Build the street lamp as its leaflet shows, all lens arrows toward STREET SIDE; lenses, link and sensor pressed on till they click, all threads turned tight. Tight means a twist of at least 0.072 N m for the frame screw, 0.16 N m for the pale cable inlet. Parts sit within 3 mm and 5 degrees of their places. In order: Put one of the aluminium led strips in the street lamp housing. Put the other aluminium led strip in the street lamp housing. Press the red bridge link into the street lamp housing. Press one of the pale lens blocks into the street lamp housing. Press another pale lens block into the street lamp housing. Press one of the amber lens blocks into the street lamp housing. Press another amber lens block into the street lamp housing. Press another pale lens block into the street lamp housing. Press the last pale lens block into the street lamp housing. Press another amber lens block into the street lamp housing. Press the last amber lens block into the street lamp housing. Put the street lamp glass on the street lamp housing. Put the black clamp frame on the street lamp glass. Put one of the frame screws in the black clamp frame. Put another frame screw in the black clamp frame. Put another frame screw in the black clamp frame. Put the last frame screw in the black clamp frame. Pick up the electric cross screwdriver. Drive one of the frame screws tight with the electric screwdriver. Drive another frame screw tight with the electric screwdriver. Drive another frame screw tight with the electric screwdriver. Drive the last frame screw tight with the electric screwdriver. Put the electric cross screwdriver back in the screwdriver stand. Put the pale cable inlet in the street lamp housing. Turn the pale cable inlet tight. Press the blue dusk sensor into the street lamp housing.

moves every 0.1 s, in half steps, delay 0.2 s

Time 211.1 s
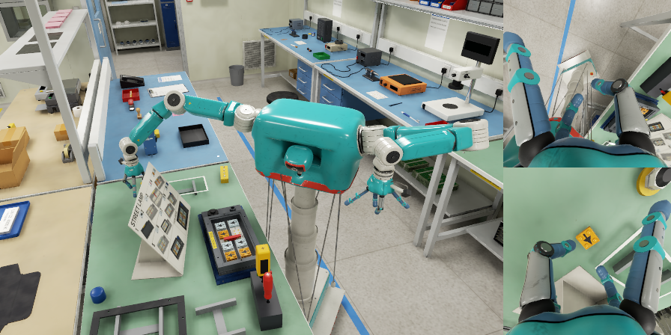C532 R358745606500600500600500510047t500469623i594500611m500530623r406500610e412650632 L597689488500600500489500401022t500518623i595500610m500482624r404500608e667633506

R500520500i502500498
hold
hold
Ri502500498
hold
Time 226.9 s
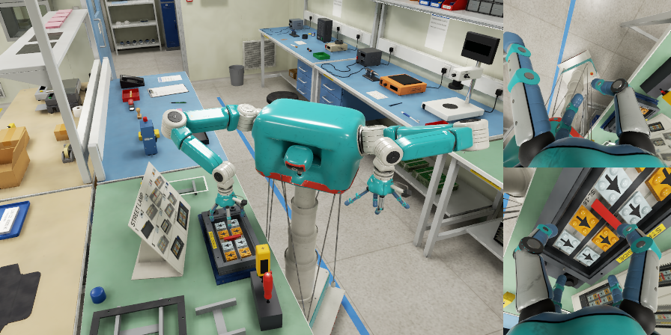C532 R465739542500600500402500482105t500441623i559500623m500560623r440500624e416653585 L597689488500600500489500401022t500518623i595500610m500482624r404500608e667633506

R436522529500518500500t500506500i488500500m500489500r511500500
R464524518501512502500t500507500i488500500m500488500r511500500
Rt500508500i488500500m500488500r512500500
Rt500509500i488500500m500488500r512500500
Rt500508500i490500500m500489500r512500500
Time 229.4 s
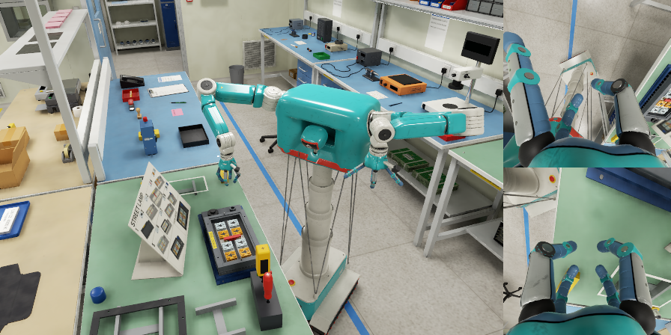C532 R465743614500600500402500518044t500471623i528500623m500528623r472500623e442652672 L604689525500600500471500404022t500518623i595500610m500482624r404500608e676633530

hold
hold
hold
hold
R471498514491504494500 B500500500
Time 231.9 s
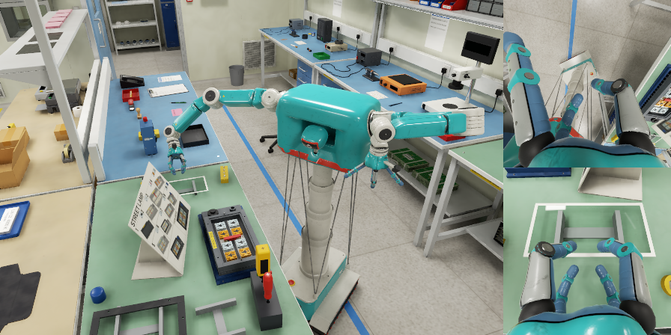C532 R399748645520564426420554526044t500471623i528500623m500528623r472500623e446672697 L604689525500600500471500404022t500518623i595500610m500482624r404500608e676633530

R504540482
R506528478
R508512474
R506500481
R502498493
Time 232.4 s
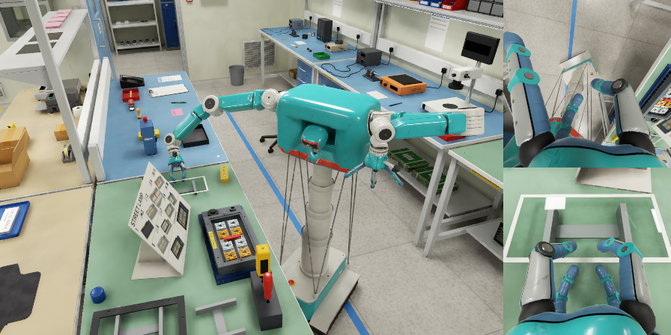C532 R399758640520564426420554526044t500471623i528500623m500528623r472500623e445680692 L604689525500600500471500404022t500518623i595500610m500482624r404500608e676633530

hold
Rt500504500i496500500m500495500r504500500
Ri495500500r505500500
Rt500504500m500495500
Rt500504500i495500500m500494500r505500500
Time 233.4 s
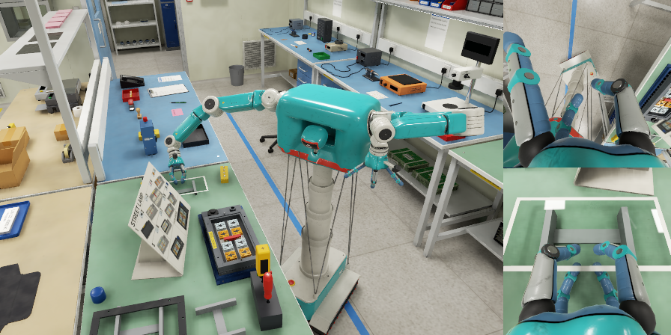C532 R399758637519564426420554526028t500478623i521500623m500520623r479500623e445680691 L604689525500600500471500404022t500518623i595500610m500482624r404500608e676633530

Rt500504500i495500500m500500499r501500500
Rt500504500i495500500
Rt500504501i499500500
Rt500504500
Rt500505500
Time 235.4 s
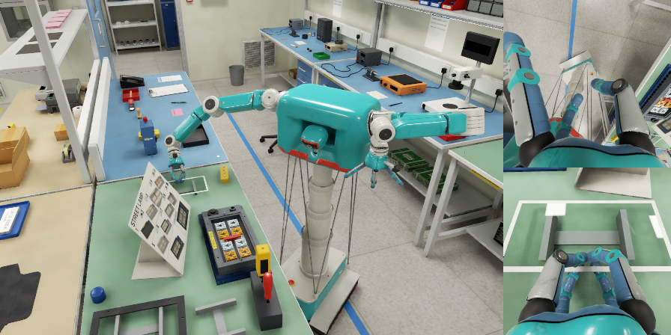C532 R399758637520563425420555525009t500494620i508500619m500516623r484500623e446682692 L604689525500600500471500404022t500518623i595500610m500482624r404500608e676633530

Ri479502487m498470478r531502478e511516514
Ri480502487m498470478r531502478e510518513
Ri480502487m498470478r531502478e511518512
Rt499512492i480502487m498470478r531502477e510520510
Ri480503488m498470478r531503478e512520509
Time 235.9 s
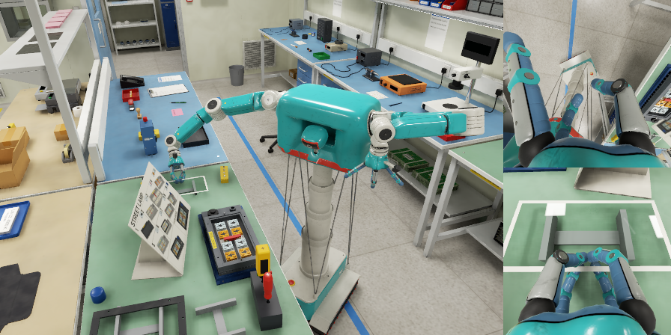C532 R399758637520563425420555525009t500494620i508500619m500516623r484500623e448687696 L604689525500600500471500404022t500518623i595500610m500482624r404500608e676633530

R503504500t499512493i480503488m498470478r531503478e510522507
Rt499512493i480503488m498470478r531503477e509522506
R503506500504500499500t499512493i481503488m497469477r531503477e512524503
Rt499512493i481503488m497469477r531503477e511524502
Rt499512493i481503489m497469477r531503477e511524502
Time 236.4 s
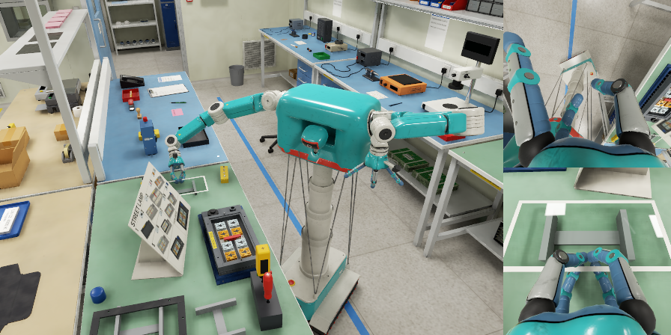C532 R399757637519563425420555525009t500494620i508500619m500516623r484500623e451693698 L604689525500600500471500404022t500518623i595500610m500482624r404500608e676633530

Rt499511493i481503489m497469477r531503477e513526500
Rt499511493i481503489m497469476r531503476e513526498
Rt499511493i482504489m497469476r531503476e514526495
Rt499511493i482504489m497469476r532503476e514528492
R502504499t499511494i482504490m497469476r532503476e513528490
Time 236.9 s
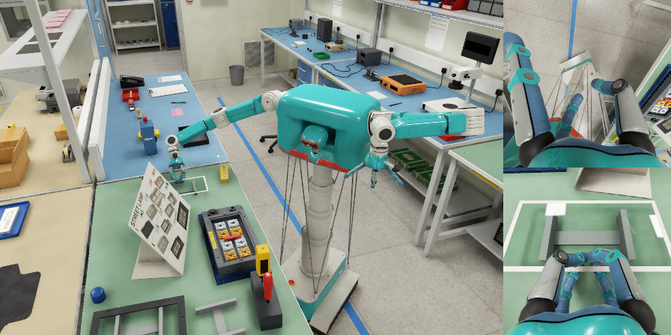C532 R399757637519562424420555525009t500494620i508500619m500516623r484500623e454700698 L604689525500600500471500404022t500518623i595500610m500482624r404500608e676633530

Rt499511494i482504490m497469476r532504476e512528486
R503500498t499510494i483504491m497469476r532504476
R503488498t499510494i483504491m497469476r532504476
R504476495t499510494i483504490m497469475r532504475e504500512
R504466492t499510494i483504491m497468474r532504474
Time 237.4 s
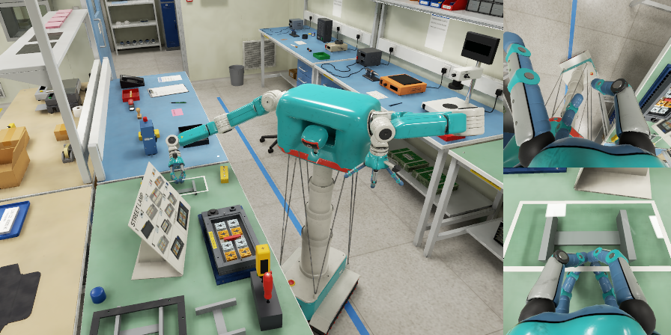C532 R399757637519562424420555525009t500494620i508500620m500516623r484500623e457707696 L604689525500600500471500404022t500518623i595500610m500482624r404500608e676633530

R503460488t499510494i483504491m497468473r533504473
R504458485t499510494i483504490m497469474r532504473
R506458481t499510494i483504490m497470475r531504475
R507456475t499510494i483504490m497471477r529503476
R505454476t499510494i483504490m497473478r528503477
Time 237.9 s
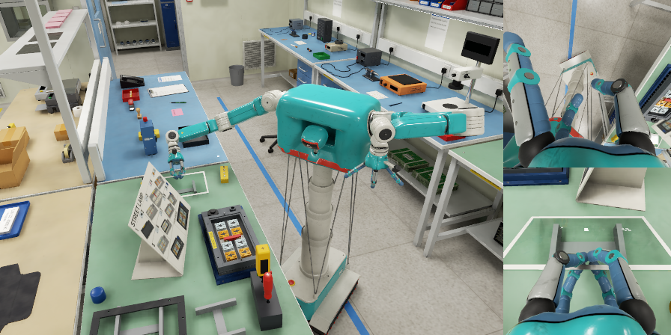C532 R400749635519564425420554526005t500494620i508500620m500512620r488500621e457705699 L604689525500600500471500404022t500518623i595500610m500482624r404500608e676633530

R503454488t499511493i483504489m497474479r527503478
R500446497500506500500t499512492i482504488m497475479r526503478
R500430500498514501500t499513491i482504488m497475479r526503478
R504420499498524501500t499513492i482503488m497475480r526503479
R511418494498536501500t499513491i482503488m497475480r526503479
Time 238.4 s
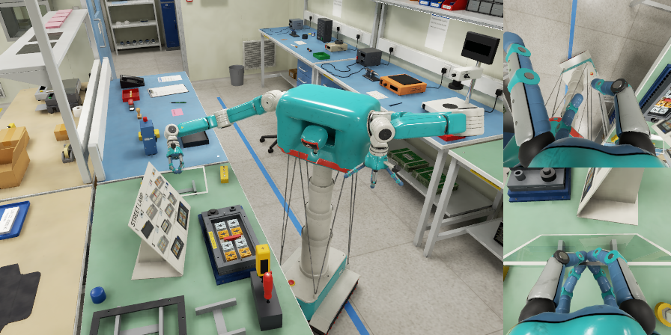C532 R401739630519565426420554527004t500493621i508500621m500510619r490500620e457702702 L604689525500600500471500404022t500518623i595500610m500482624r404500608e676633530

R526432485498544501500t499513491i482503487m497475480r526503479e528480561
R547454470498548501500t499513491i481503487m497476480r526503479
R566476458498546501500t499513491i481503487m497476481r526503479
R579488449496544501500t499513491i481503487m497476481r525503479e522494533
R584494445497544500500t499513491i481503487m497476482r525503480e515520506
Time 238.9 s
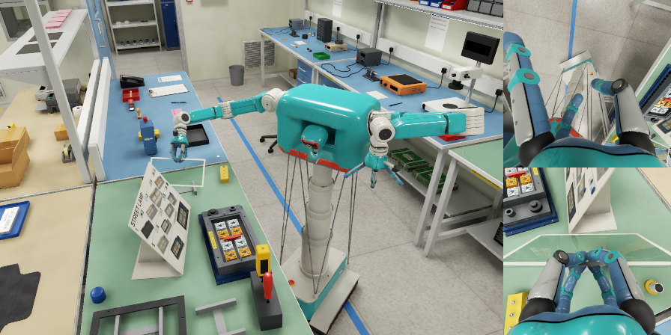C532 R406721627492566425433552553003t500493621i508500621m500510619r490500620e462695717 L604689525500600500471500404022t500518623i595500610m500482624r404500608e676633530

R585496444497546500500t499514491i481503487m497476482r525503480e508546481
R584494442496546501500t499514491i481503487m497477482r525502480e503566453
R584496442497546502500t499514490i481503486m497477482r525502480e493570430
R581494445498546501500t499514490i481502486m497477482r525502480e485564409
R575492450498544501500t499514490i481502486m497477482r525502480
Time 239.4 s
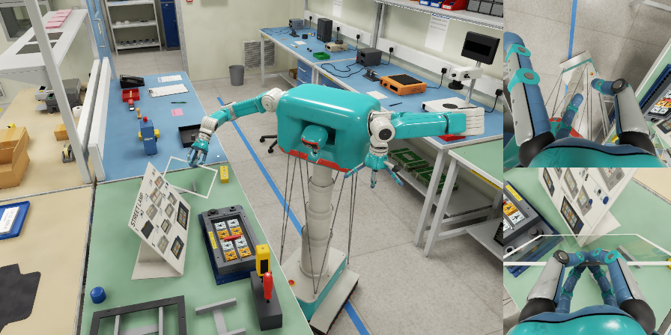C532 R427721612462565434460553575003t500493621i508500621m500510619r490500620e465702716 L604689525500600500471500404022t500518623i595500610m500482624r404500608e676633530

R573492451498540501500i481502487m498477483r525502481e471528387
R563494458498534501500t499514490i480502486m498477483r524502481e436454403
R549496469498528501500t499514490i480502486m498478483r524502481e423408413
R538496477498526501500t499514490i480502486m498478483r524502481e441420414
R539496476498524501500t499514490i480502486m498478484r524502482e467454405
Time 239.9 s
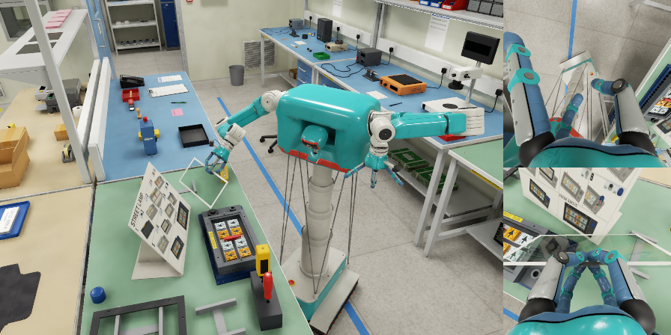C532 R447720599440564452490553584003t500493621i508500621m500510619r490500620e456709690 L604689525500600500471500404022t500518623i595500610m500482624r404500608e676633530

R537496473498522501500t499515490i480502486m498478484r524502482e488482407
R534496472500520500500t499515490i480502485m498478484r524502482e500496413
R534496472500518500500t499515489i479502485m498478484r524502482e492460409
R535496474500518500500t499515489i479501485m498478484r524501482e484408398
R537494465501520502500t499515489i479501485m498479485r523501482e492384382
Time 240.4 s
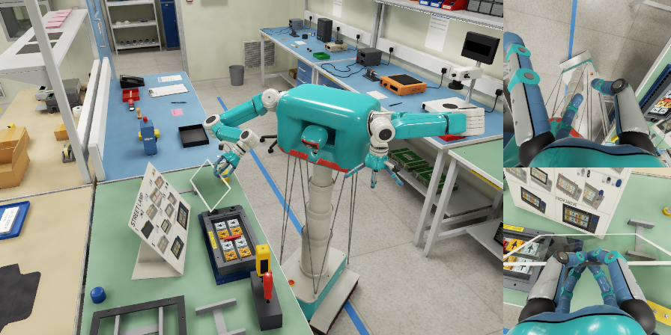C532 R456721592430563466508554584003t500493621i508500621m500510619r490500620e448698666 L604689525500600500471500404022t500518623i595500610m500482624r404500608e676633530

R549494441498520501500i479501485m498479485r523501483e520402363
R560494413498514501500t499515489i479501484m498479485r523501482e547424355
R561494395t499515489i479501484m498479485r523501482e564432365
R555496389500502500500t499515489i479501484m498479485r523501483e575430380
R552496389t499515489i479501484m498479485r523501483e585430392
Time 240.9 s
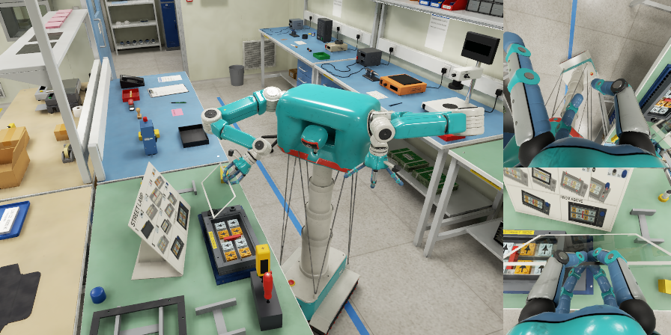C532 R467721579426563478521554582003t500493621i508500621m500510619r490500620e451674633 L604689525500600500471500404022t500518623i595500610m500482624r404500608e676633530

R551496387498500501500t499515489m498479486r523501483e593448404
R553494386t499515489m498480486r523501483e594482422
R551494387t499515489i478500484m498480486e591508435
R547496395t499515489m498480486r522500484
R538502417m498480486
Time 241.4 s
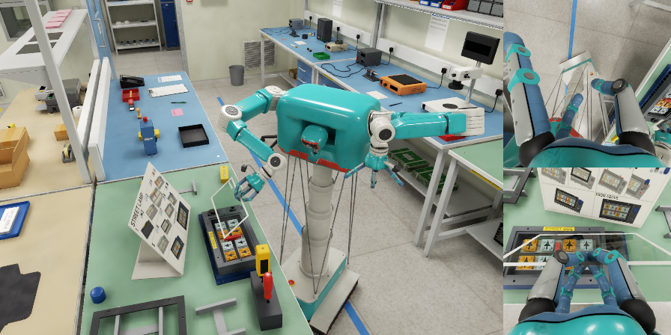C532 R481721548425563480523553581003t500493621i508500621m500510619r490500620e473661606 L604689525500600500471500404022t500518623i595500610m500482624r404500608e676633530

R524522455i478500483m498480486
R509530486m498480486
R500518500m498480487
R498502501m498480487
Rm498480487r522500485
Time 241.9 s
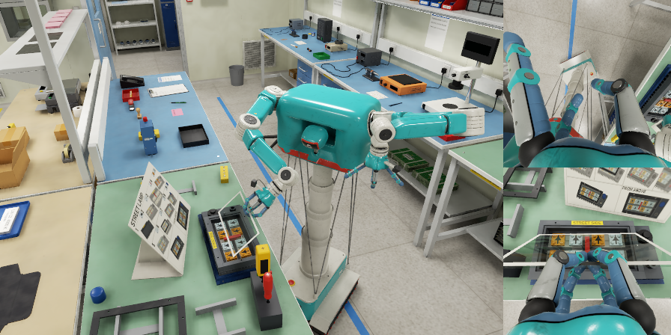C532 R490726530426564479523553582003t500493621i508500621m500510619r490500620e490667597 L604689525500600500471500404022t500518623i595500610m500482624r404500608e676633530

Rm498481487
Rt500516489m499481487
Ri477499482m499481487r522499485
R501496504500500503500i477499482m499481487r521499485
hold
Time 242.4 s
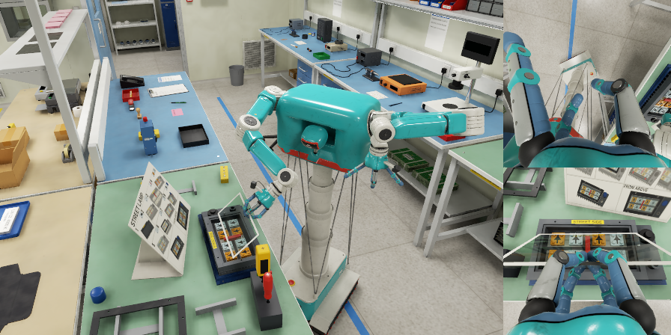C532 R489727530426564479523553582003t500493621i508500621m500510619r490500620e490667597 L604689525500600500471500404022t500518623i595500610m500482624r404500608e676633530

Ri477499482m499481487r521499485
Rt500516488i477499482m499481487r521499485
Ri477498482m499481488r521498485
Rt500515489i478498483m499483489r520498486
R502502503496500501500t500513491i480498486m499485492r517498489
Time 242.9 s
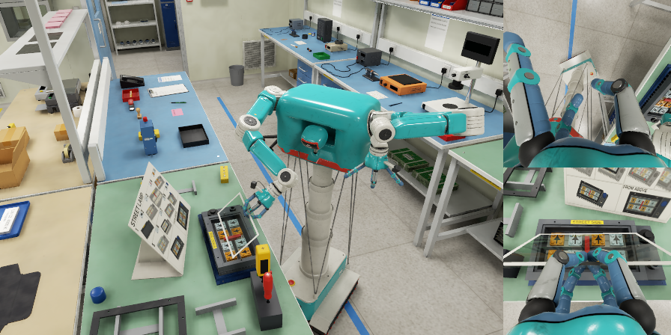C532 R489727530425563479522553582003t500493621i508500621m500510619r490500620e490668597 L604689525500600500471500404022t500518623i595500610m500482624r404500608e676633530

R503510508492500499500t500512492i482498487m499487493r515498491
R503514508t500511493i483498489m499489494r514498492
R501514504i484497489r513498492
R501508502t500510494i485497490m500490495r512497493
Rt500510493i485497490m500491495r512497493
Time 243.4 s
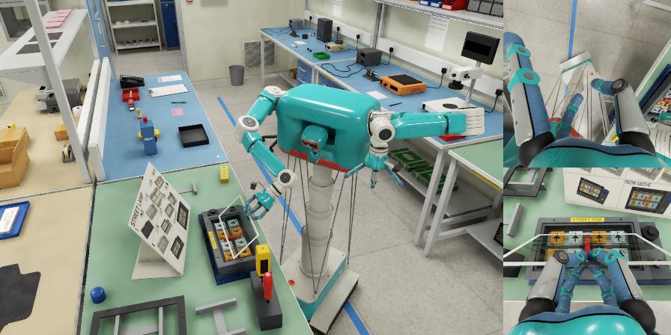C532 R489730531426563477523556580004t500493621i508500621m500510620r490500620e489669597 L604689525500600500471500404022t500518623i595500610m500482624r404500608e676633530

Ri486497490r511497493
Ri486497490r511497493
R504496502i486497491m500492496r511497494
R510506503t500509494i486497491r511497494
R518518507i486497491r511497494
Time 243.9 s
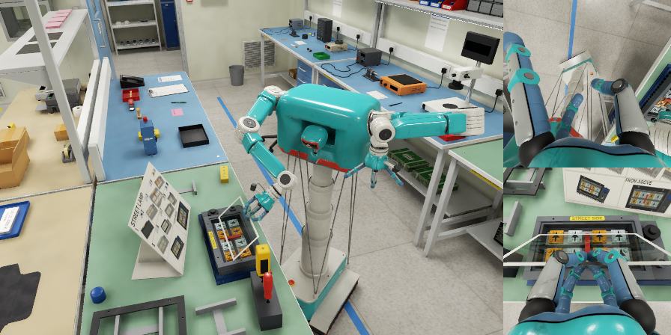C532 R489731531426563477523556580004t500493621i508500621m500510620r490500620e489670597 L604689525500600500471500404022t500518623i595500610m500482624r404500608e676633530

R522526509t500510493i487497491r511497494
R523530508i486497491r511497494
R520532507i486497491r511497494
R518534507499500498500t500509494i486497490r512497493
R515534506i486497491r513497493
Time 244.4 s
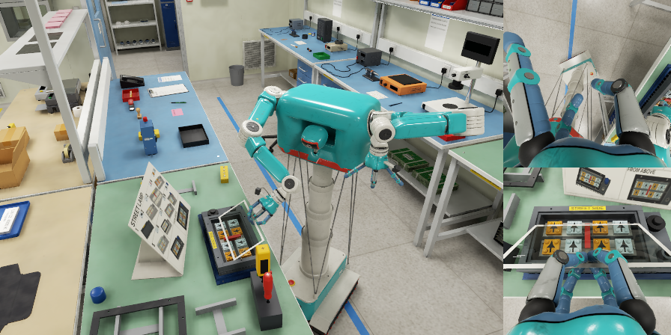C532 R493736532425563477523556580004t500494620i508500621m500511621r489500621e492674597 L604689525500600500471500404022t500518623i595500610m500482624r404500608e676633530

R514536505t500508495i485497491m500489494r513497492
R511534504i485497491m500488493r514497491
R508530504i485497491r515497490
R505518504t500507496i486497491m500486491r516497490
Rt500506497i488498493m500487493r514498492
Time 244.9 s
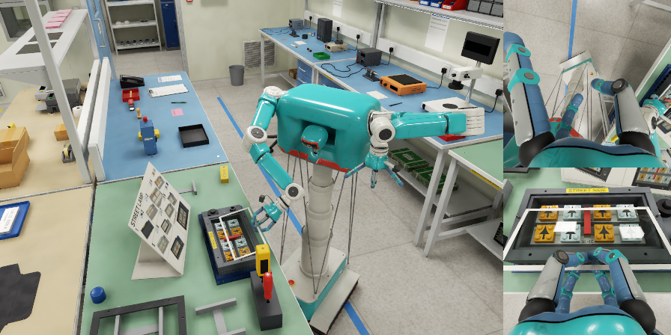C532 R497747533425562477522556580006t500494620i509500620m500514623r486500623e497680596 L604689525500600500471500404022t500518623i595500610m500482624r404500608e676633530

Rt500502499i495499498m500494497r506499497
Rt500499500i500500501m500501500r500500499
Rt500498500i502500500m500502499r498500499
Rt500497500i503500500m500503499r497500499
Rt500496500i505500500m500503499r497500499
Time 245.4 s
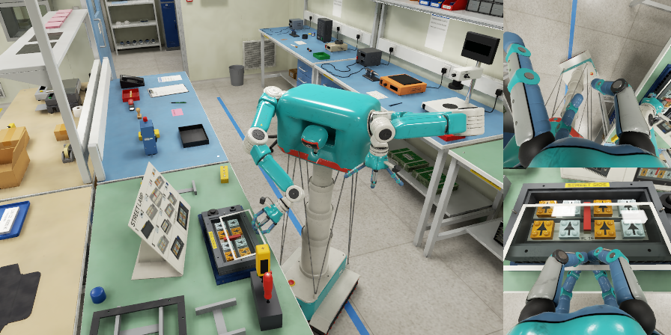C532 R497749533425562477522557579009t500493620i509500620m500515623r484500624e498682597 L604689525500600500471500404022t500518623i595500610m500482624r404500608e676633530

Rt500491502i510500502m500506500r494500500
Rt500490502m500507500r494500500
Rt500491502i507500502m500507500r494500500
Rt500494502i504500502m500502501r497500500
Rm500499500r501500500
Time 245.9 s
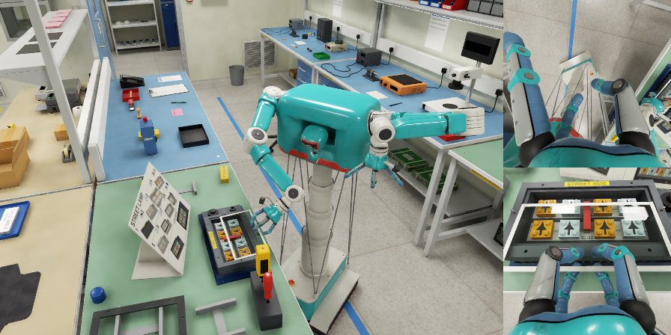C532 R497749533426563477523556579026t500483622i518500621m500522623r478500623e497682597 L604689525500600500471500404022t500518623i595500610m500482624r404500608e676633530

Ri502500501m500497500
Rm500498500
hold
hold
R516498505502500499500
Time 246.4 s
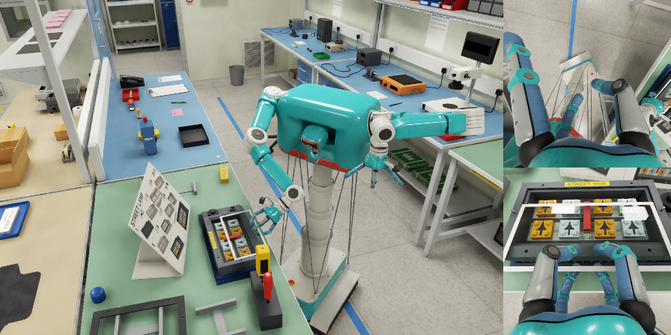C532 R497749533426563477523556579030t500479623i521500623m500522623r478500623e497682597 L604689525500600500471500404022t500518623i595500610m500482624r404500608e676633530

R529498509504500499500
R529486509504500499500
R516476505
R496480501
R479490496
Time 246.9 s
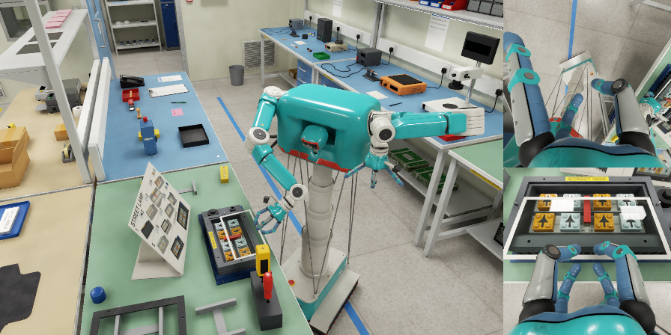C532 R502748535426564478523554581030t500479623i522500623m500522623r478500623e499682596 L604689525500600500471500404022t500518623i595500610m500482624r404500608e676633530

R472494493
R474496492
R475498493
R475498493
R475498493
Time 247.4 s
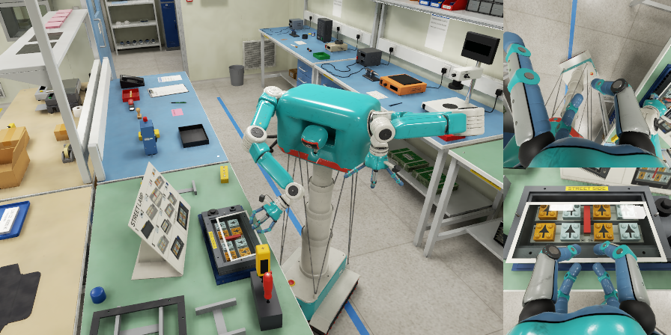C532 R497746533426564478523554581030t500479623i522500623m500522623r478500623e497680596 L604689525500600500471500404022t500518623i595500610m500482624r404500608e676633530

R475498493
R478498494
R482498496
R489498498
hold
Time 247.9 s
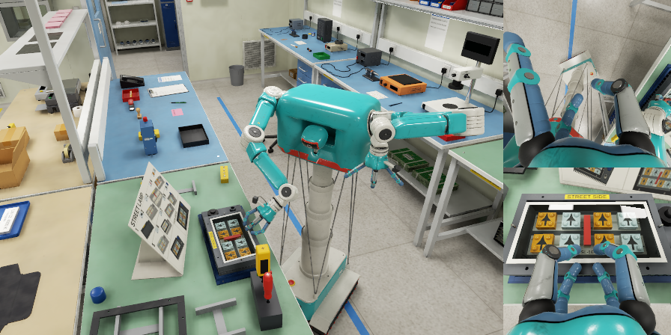C532 R490746531426564478524554581029t500479623i522500623m500522623r478500623e494680597 L604689525500600500471500404022t500518623i595500610m500482624r404500608e676633530

hold
Rr500500501
hold
hold
hold
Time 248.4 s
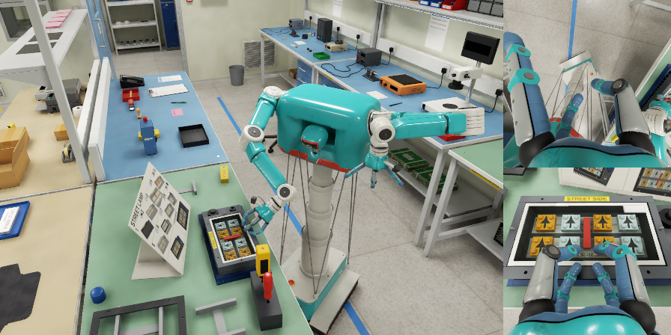C532 R489746531426564478523554581029t500479623i522500623m500521623r479500623e494680597 L604689525500600500471500404022t500518623i595500610m500482624r404500608e676633530

R503498500
hold
Rr499500500
hold
hold
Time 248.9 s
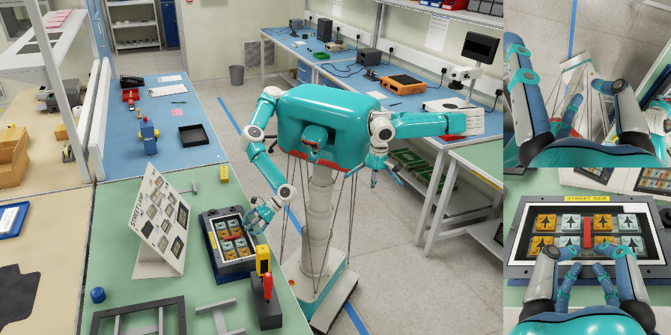C532 R489746531426564478524554581029t500479623i522500623m500521623r479500623e494680597 L604689525500600500471500404022t500518623i595500610m500482624r404500608e676633530

R500490500m500501501r498500500
R500482500
R500470500500500500500r499500500
R501462502m500499500
R501460502m500499499r501500500
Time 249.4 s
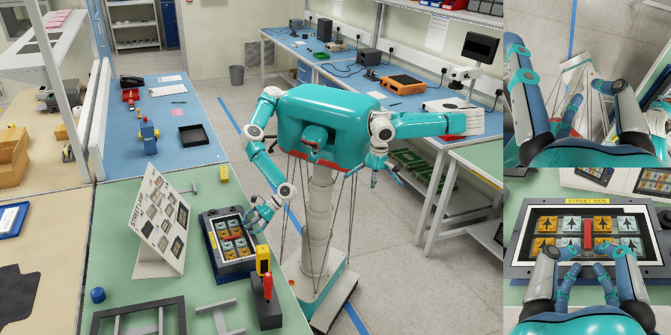C532 R489744531426564478523554581030t500479623i522500623m500522624r478500623e493679597 L604689525500600500471500404022t500518623i595500610m500482624r404500608e676633530

R500464500
R501476502
hold
hold
hold
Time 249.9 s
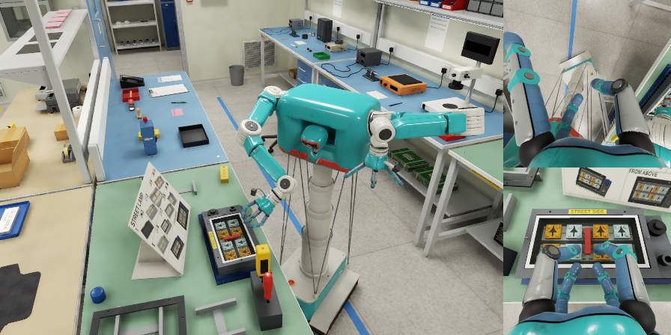C532 R490736531427564478523554581029t500479623i522500623m500521623r478500623e491673597 L604689525500600500471500404022t500518623i595500610m500482624r404500608e676633530

Rt500495502i505500502m500505502r495500502
Rt500473505i526500505m500527505r474500505
Rt500442496i558500496m500558496r442500496
Rt500430481i571500481m500571481r429500481
Rt500443472i561500471m500561471r439500471
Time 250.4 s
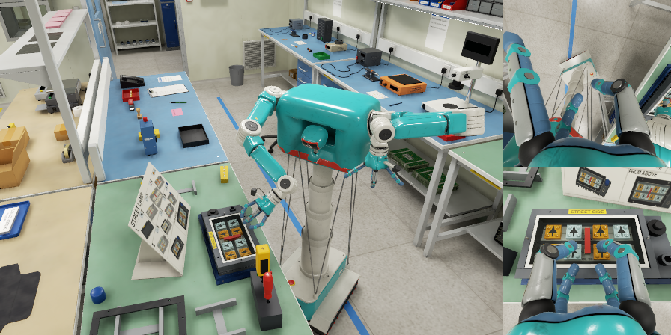C532 R489736531426564478523554581056t500464627i534500627m500534627r466500627e491673597 L604689525500600500471500404022t500518623i595500610m500482624r404500608e676633530

Rt500468475r464500474
hold
Ri506500493r494500493
Rt500496496
hold
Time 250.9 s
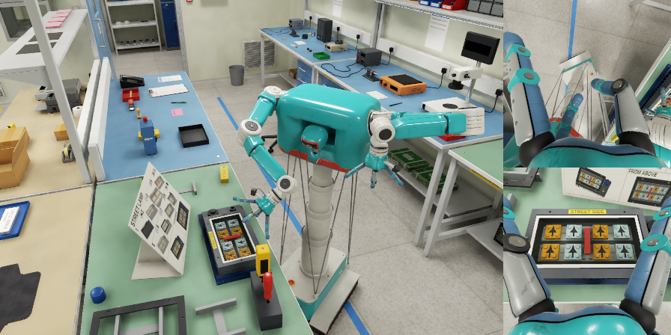C532 R489736531426564478523554581126t500399604i601500603m500602603r399500603e491673597 L604689525500600500471500404022t500518623i595500610m500482624r404500608e676633530

hold
Rt500498497
R490492513500496500500t500506506i494500506m500494506r507500507
R472480533500488500500t500512510i490500509m500489509r511500510
R452468553500480500500t500509507i491500507m500491507r510500508
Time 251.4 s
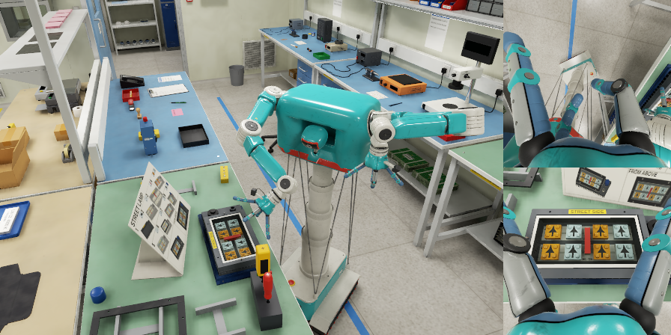C532 R489736531427564478523554581126t500396600i603500602m500603602r397500601e491673597 L604689525500600500471500404022t500518623i595500610m500482624r404500608e676633530

R440462570502472499500i496500502m500496502r504500502
R432456580502470499500i501500498m500501498r499500498
R433454585500470500500t500497495i507500493m500507493r492500493
R433454585500468500500t500505502i514500486m500514486r485500486
R430454584502468499500t500507505i514500486m500514486
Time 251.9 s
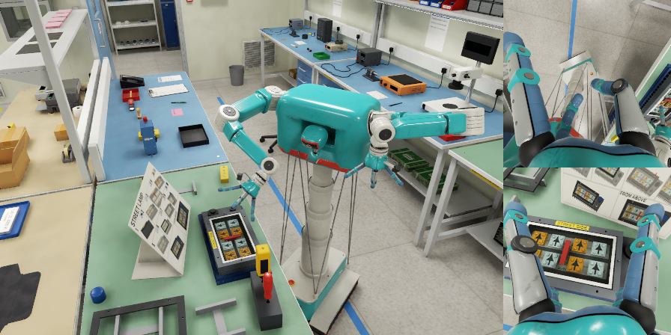C532 R475727547433564462505554584126t500407611i590500614m500590614r410500614e468661610 L604689525500600500471500404022t500518623i595500610m500482624r404500608e676633530

R429456582502468499500t500512509
R429456582502470499500t500512508e445446643
R429454582500470500500t500512508e460452654
R429452582500468500500t500511505e477458664
R432454583500468500500t500500499i499500501m500499501r501500501e496466665
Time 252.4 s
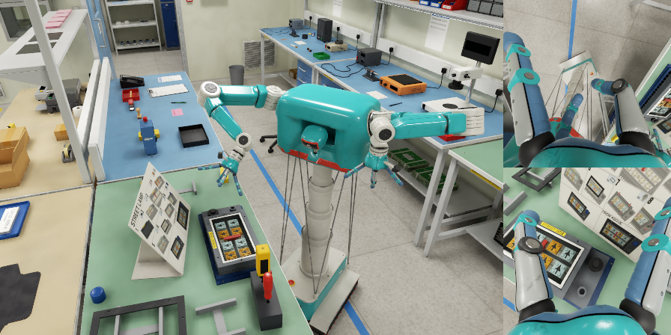C532 R456715568447565445480554582126t500420619i602500602m500602602r397500602e447647644 L604689525500600500471500404022t500518623i595500610m500482624r404500608e676633530

R434456579500472500500t500502500i495500506m500495506r506500506
R443462567500476500500t500499500i495500505r505500505
R455470551502480499500t500506502i491500507m500491507r508500506
R471480531500486500500i490500506m500490506r504500502
Rt500504501i490500507m500490506r501500500
